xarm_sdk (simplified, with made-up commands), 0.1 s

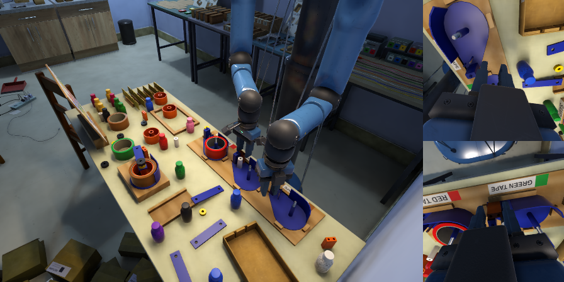R 310 81 54, 0 0 -100, -1 100 0, 35. L 405 283 92, 0 0 -100, 87 -50 0, 24. Base. Camera 829 532 694, -47 -59 -66, -78 62 0
right.set_servo_cartesian([309.5, 80.7, 53.9, 179.9, 0.1, -179.6])
right.set_gripper_position(318)
left.set_servo_cartesian([405.0, 282.5, 91.7, 179.9, -0.2, 60.1])
left.set_gripper_position(214)
base.move(0.0, 0.0, 0.0)

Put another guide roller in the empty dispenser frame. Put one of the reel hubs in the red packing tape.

right.set_servo_cartesian([309.6, 77.7, 72.7, 179.9, 0.1, -181.2])
left.set_servo_cartesian([405.1, 282.5, 91.6, 179.9, -0.2, 60.1])
